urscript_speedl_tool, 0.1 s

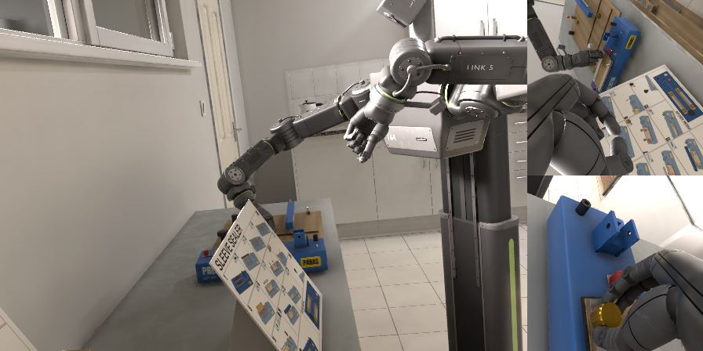R -52 449 1407, 0 100 -1, 76 0 -66, 19, tips 13 23 104, 20 55 105, 5 53 105, -8 34 55, -18 33 49. L 161 168 919, -53 82 -22, 9 -21 -97, 0, tips 15 -31 91, 16 -48 92, 6 -37 62, -8 -34 56, -18 -33 50. Base. Camera 535, -2 18 98, 99 13 0

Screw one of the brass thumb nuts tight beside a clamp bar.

speedl(in_tool([0.004, -0.003, 0.000, 0.00, 0.00, 0.00]), a=5) # right
rq_move(247) # right
set_thumb([0.000, 0.000, 0.000]) # right
set_index([0.001, -0.011, -0.001]) # right
set_middle([0.000, -0.010, 0.002]) # right
set_ring([0.000, 0.000, -0.012]) # right
set_little([-0.002, 0.000, -0.009]) # right
speedl(in_tool([0.000, 0.000, 0.000, 0.00, 0.00, 0.00]), a=5) # left
rq_move(255) # left
set_thumb([0.000, 0.000, 0.000]) # left
set_index([0.000, 0.000, 0.000]) # left
set_middle([0.000, 0.000, 0.000]) # left
set_ring([0.000, 0.000, 0.000]) # left
set_little([0.000, 0.000, 0.000]) # left
set_base([0.000, 0.000, 0.00])
